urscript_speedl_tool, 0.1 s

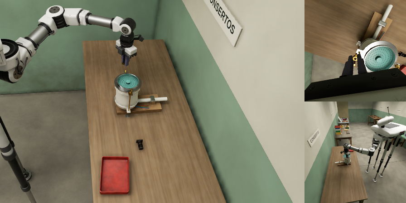R -25 952 1150, 0 100 1, 72 1 -70, 13. Base. Camera 1200, 9 73 68, 99 -13 0

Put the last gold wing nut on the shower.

speedl(in_tool([-0.014, 0.022, 0.062, 0.00, 0.00, 0.00]), a=5)
rq_move(255)
set_base([0.000, 0.000, 0.00])
